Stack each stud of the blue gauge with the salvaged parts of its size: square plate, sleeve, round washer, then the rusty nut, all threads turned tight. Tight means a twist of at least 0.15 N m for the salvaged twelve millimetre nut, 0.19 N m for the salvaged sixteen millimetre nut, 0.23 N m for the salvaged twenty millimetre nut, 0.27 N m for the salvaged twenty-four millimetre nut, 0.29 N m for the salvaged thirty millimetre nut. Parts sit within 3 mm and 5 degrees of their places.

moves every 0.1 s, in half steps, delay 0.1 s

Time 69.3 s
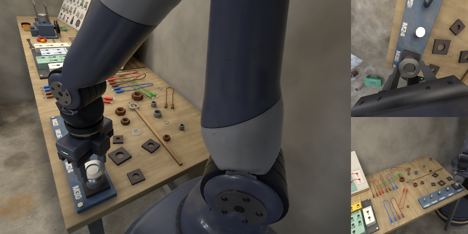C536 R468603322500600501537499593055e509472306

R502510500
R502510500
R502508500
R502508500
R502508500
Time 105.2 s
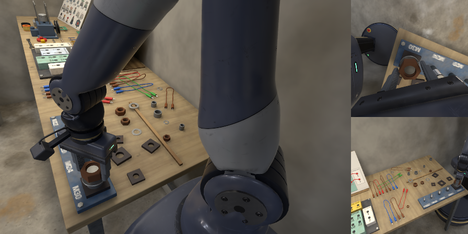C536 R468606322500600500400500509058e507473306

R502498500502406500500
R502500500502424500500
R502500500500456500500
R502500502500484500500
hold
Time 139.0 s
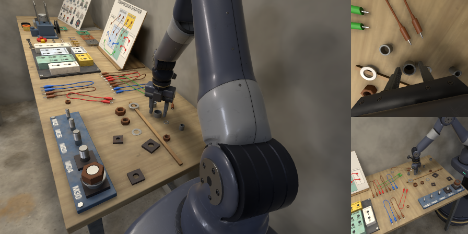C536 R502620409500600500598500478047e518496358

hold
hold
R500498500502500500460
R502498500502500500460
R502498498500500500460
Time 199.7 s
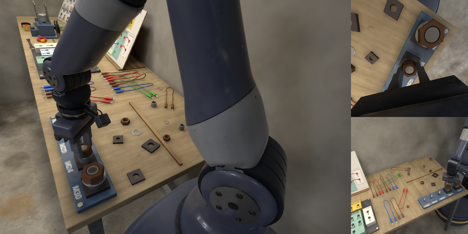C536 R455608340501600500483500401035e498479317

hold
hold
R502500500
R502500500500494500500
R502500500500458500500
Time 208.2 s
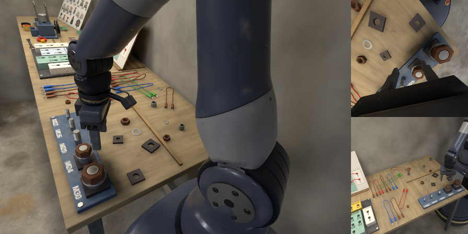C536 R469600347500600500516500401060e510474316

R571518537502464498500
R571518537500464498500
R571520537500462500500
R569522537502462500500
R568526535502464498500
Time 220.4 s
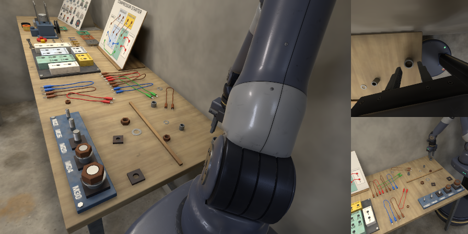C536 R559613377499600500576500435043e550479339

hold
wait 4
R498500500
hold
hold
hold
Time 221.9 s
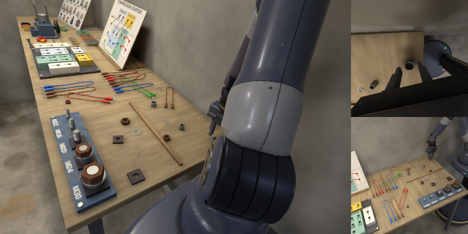C536 R558616377500600500576500435043e550481342

R500510498
R500510500
R500510500
R500510500
R500512498
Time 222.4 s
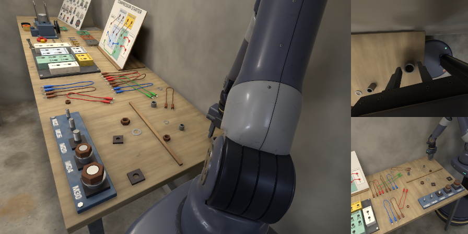C536 R558619377500600500576500435043e551483344

R500512500
R500508500
hold
hold
R500500498500500500460
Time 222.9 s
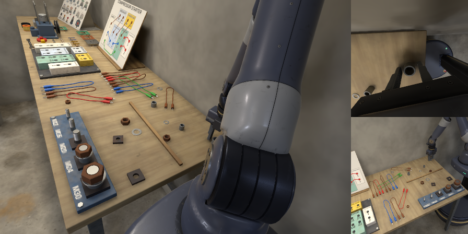C536 R558621377500600500576500435043e551484346

R500500498500500500460
R500500500500500500460
hold
hold
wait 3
R498484498
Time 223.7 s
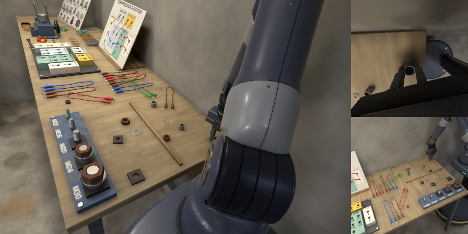C536 R558621377500600500576500435028e551484346

R490470497500498500500
R463462492500490500500
R433460488500482500500
R409466484500476500500
R400476481500472500500
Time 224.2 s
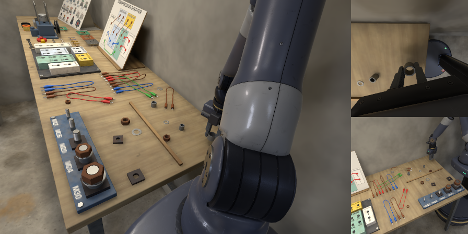C536 R548613375500600500582500443028e542477337

R394482480500470502500
R394484482500470502500
R392486481500470502500
R392486479500470502500
R394486480500470502500
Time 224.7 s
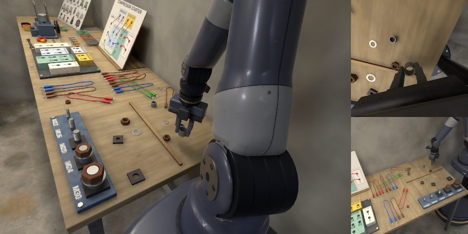C536 R520608370501600500595499467028e528475330

R392484479500468502500
R392484481500468502500
R394484482500470502500
R392484481500470502500
R392484481498470502500
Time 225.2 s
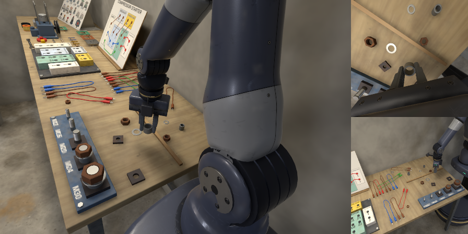C536 R491604365501600501600499496028e516475325

R392484481498468502500
R394486480500470502500
R394486480500470500500
R396488482500470500500
R399494483500468502500
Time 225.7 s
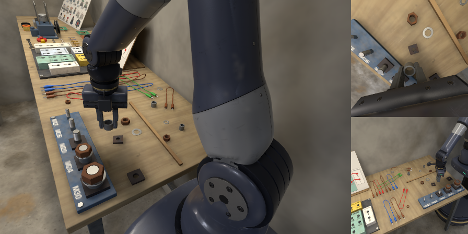C536 R461600359501600500597499525028e503479322

R413502485500470502500
R441512489500476502500
R468518495500480502500
R490514498
R498506500
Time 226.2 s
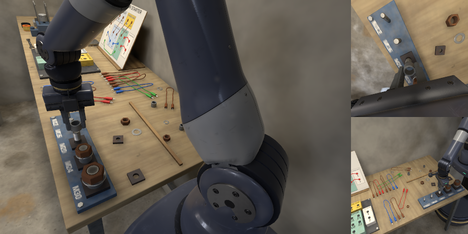C536 R444603356500600500589500547028e494484323

R502502500500500500500
R502500500
hold
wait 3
R504498501
hold
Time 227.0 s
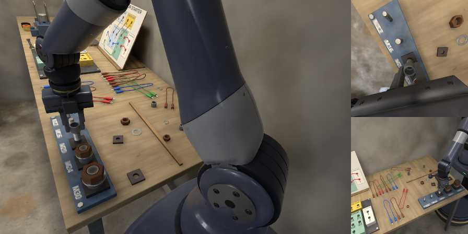C536 R444603356500600500588500547028e494484324

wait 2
R502500498
R502502498
R502504498
R502506498
R502508498
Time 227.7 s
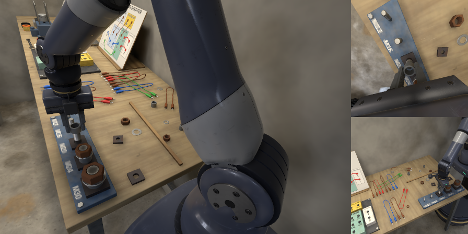C536 R444604356500600500588500547028e493484324

R502510500
R502510500
R502510500
R504510501
R502510500
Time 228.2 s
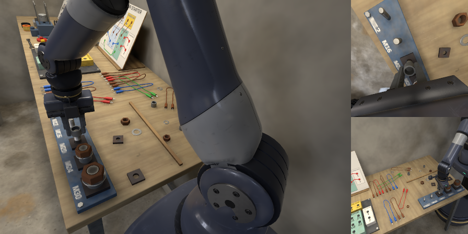C536 R444608356500600500588500547028e492486325

R502508498
R502508498
R502510500
R502510500
R502508500
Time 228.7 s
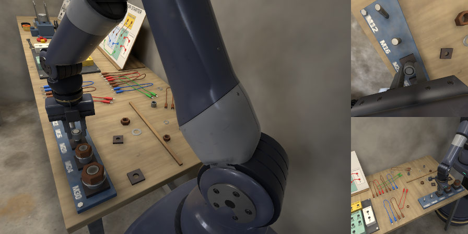C536 R444611356500600500588500547028e490487326

R502510498
R502510498
R502508500
R502508500
R502510500
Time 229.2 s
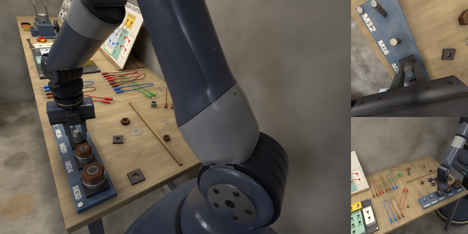C536 R444613356500600500588500547028e489489327

R502508500
hold
hold
R502498498500500500510
hold
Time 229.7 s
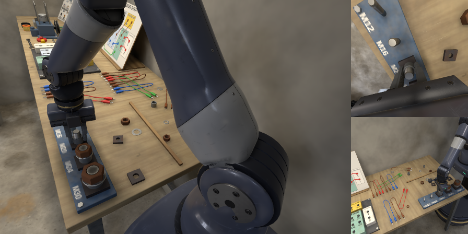C536 R444615356500600500588500547030e488489327

hold
hold
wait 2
R502484500
R502468500
R504448501
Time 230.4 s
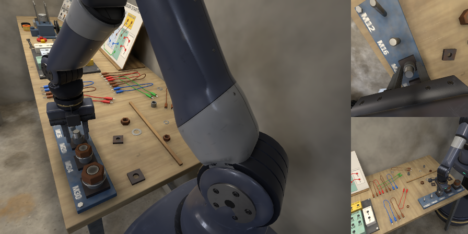C536 R444611356500600500588500547038e490488326

R512438504
R533450519
R559474535500500500513
R578498546
R587516550
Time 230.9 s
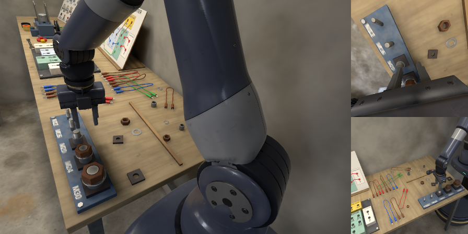C536 R455602363500600500588500547048e500481326

R591526554
R591530554
R587534552
R584538549
R567542539
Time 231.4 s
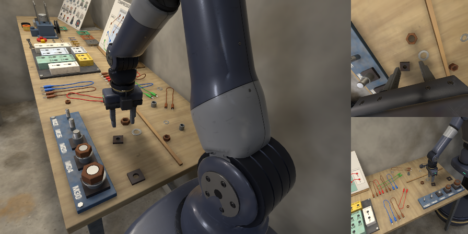C536 R479611377499600500588501547051e508483337

R550544528
R526536514
R511526506
R502512500
hold
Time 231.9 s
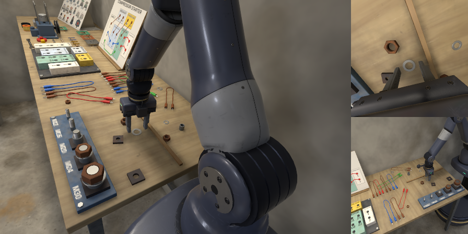C536 R485619381500600500588500547051e508488344

hold
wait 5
R500502500
R498506500
R498510500
R500508498
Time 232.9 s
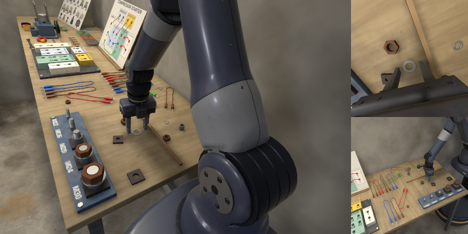C536 R485620381500600500588500547051e507489345

R500508498
R500508500
R502508500
R502506498
R502498498
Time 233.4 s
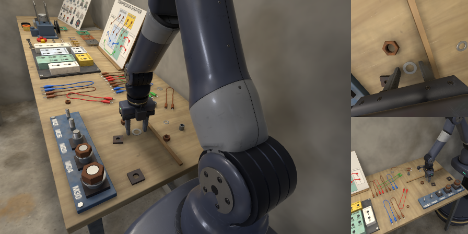C536 R485622381500600500588500547051e507489345

hold
hold
R500500500
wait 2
R502500498500500500460
R502498498500500500460
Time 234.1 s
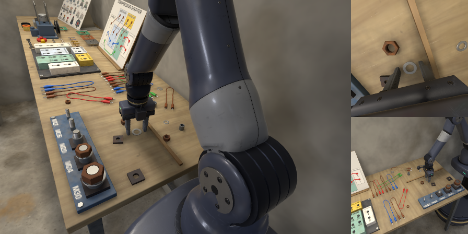C536 R485622381500600500588500547050e507489345

R502498498500500500460
R500500500500500500460
hold
hold
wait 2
R500488498
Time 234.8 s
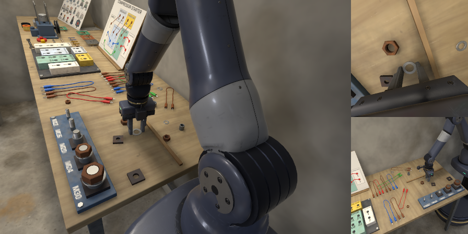C536 R485622381500600500588500547034e507489345

R496474497
R480458487500492500500
R458448473500484500500
R439450460500480500500
R428458455500478500500
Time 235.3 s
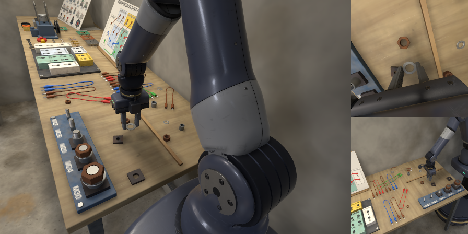C536 R476611376500600500583500555034e506484336

R420462451500476500500
R418466451500476502500
R419468449500474502500
R420472451500474500500
R424480454498476500500
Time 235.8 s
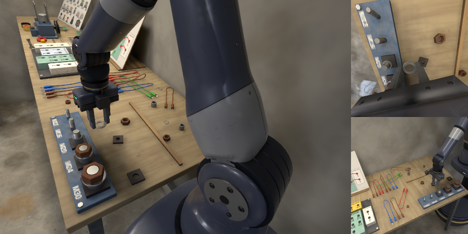C536 R454602362500600501568499573034e499482326

R435492460498476502500
R458506473500480502500
R480516487500484500500
R494514497
R500508500500498502500
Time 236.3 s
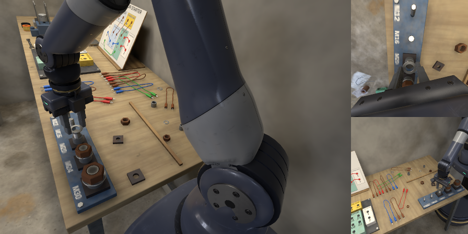C536 R444604356501600500555500583034e493484324

hold
hold
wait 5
R504500501
R504502501
R502504500
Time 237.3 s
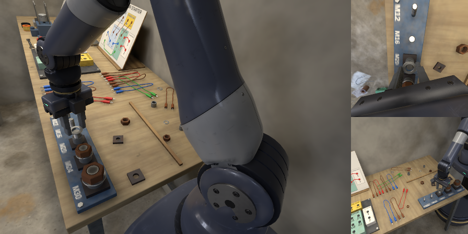C536 R444605356500600500555500583034e493485324

R502508498
R502508498
R502508500
R502508500
R502510500
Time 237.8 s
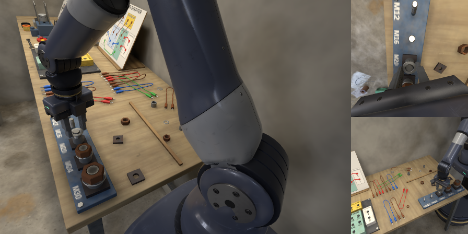C536 R444607356500600500555500583034e492486325

R502510500
R502508500
R502508500
R502508498
R502506498
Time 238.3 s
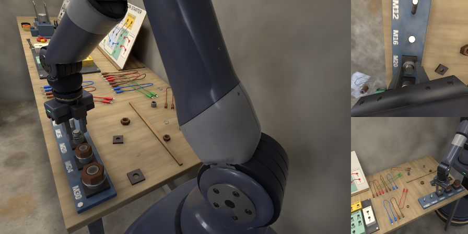C536 R444610356500600500555500583034e490487326

hold
R502498500
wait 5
R502500498500500500511
hold
hold
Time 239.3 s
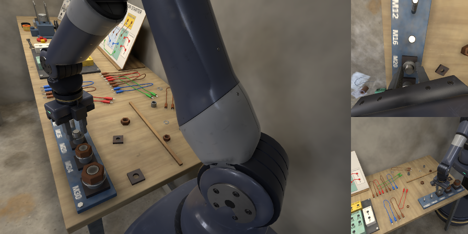C536 R444610356500600500555500583039e490487326

R502498500
hold
hold
R502496500
R502484500
R504470503
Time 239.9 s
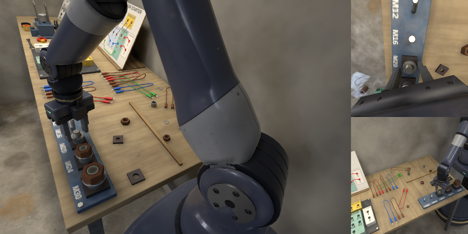C536 R444609356500600500555500583045e491486325

R514462514
R528460531500498500500
R546478554500494500500
R560500574500490500500
R568516583500486500500
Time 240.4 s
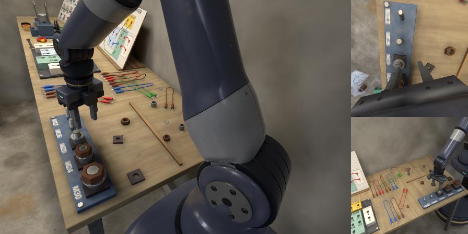C536 R453602368500600500552500586045e498484329

R569522581502482498500
R569526581502480498500
R565530579500482500500
R555536565500482500500
R539538548502482498500
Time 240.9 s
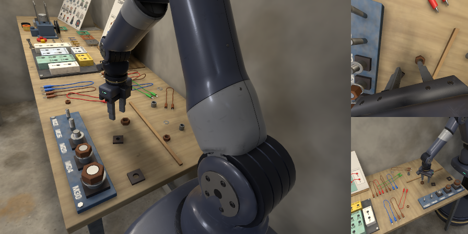C536 R470610389500600499536501593045e503489343

R520532525502488498500
R509524507502492500500
R504512501
hold
hold
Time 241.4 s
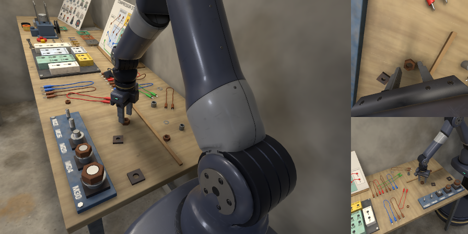C536 R472616392500600500530500596045e503492347

R500498498
hold
hold
hold
R500498498
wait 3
R502502500
R502506500
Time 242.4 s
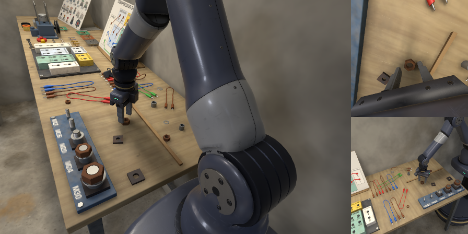C536 R472616392500600500530500596045e503492347

R502510500
R500510500
R500508500
R502508498
R502508498
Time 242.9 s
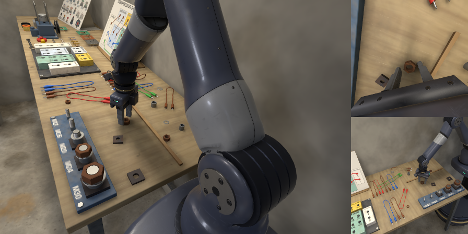C536 R472619392500600500530500596045e502494348

R502508498
R500508500
R502508498
R502506498
hold
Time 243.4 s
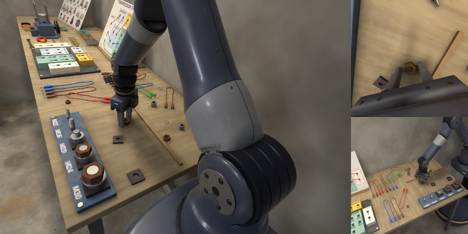C536 R472621392500600500530500596045e501495349

hold
R500498500500500500460
R500498500500500500460
R502500498500500500460
R502500498500500500464
hold
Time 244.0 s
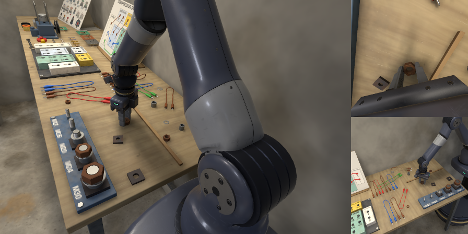C536 R472621392500600500530500596030e501495349

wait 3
R502498500
R502496500
R500492500
R500490498
R502488498
R502484498
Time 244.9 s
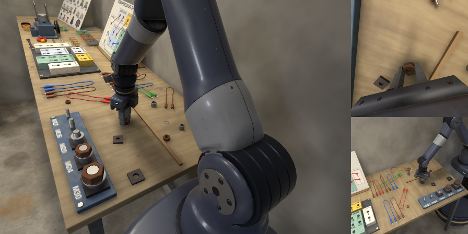C536 R472620392500600500530500596029e502494348

R501482496500490500500
R497480493500478500500
R493480491500470500500
R492480489500466500500
R490482484500462500500
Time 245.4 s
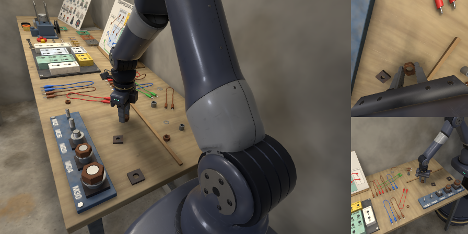C536 R471615391500600500513500599029e503491345

R487482480500462500500
R485482478500464500500
R485482478500464500500
R483484477500462500500
R483486477500462500500
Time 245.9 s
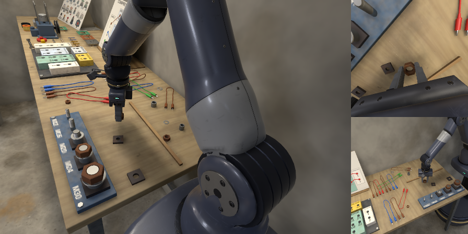C536 R467611385500600500477500597029e502488340

R485486478500464500500
R483486477500464500500
R484488475500464500500
R484488475500462500500
R483488477500462500500
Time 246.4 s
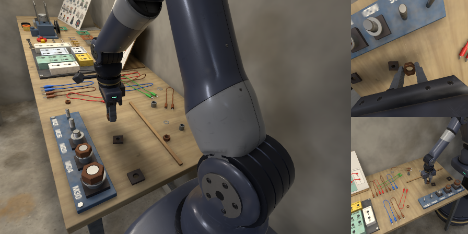C536 R462608379500600500445500584029e500486336

R483488477500464500500
R484488475500464500500
R484488475500464500500
R483488477500462500500
R485488478500462500500
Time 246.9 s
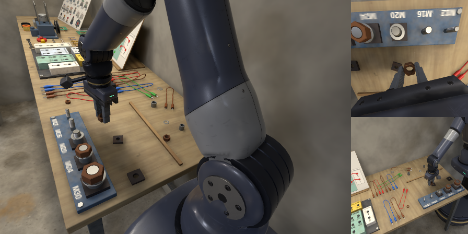C536 R457605373500600500419500559029e499485332

R483486477500464500500
R483488477500464500500
R484488475500462500500
R484488475500462502500
R484490475500464502500
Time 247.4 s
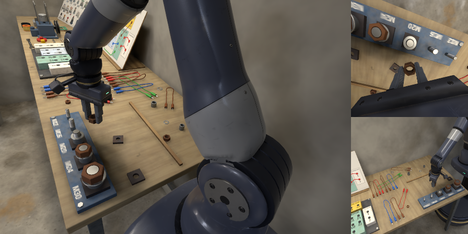C536 R452602367500600500404500527029e498483327

R484492475500464500500
R483492477500464500500
R483492477500464500500
R485494479500462500500
R487498482500464500500
